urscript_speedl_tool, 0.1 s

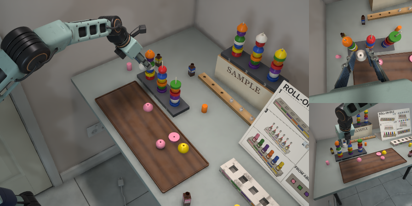R -49 918 1036, 38 87 32, 65 -1 -76, 39. Camera 1091, 0 75 66, 100 1 0

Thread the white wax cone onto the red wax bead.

speedl(in_tool([0.178, 0.095, -0.091, -0.14, 0.06, 0.14]), a=5)
rq_move(187)
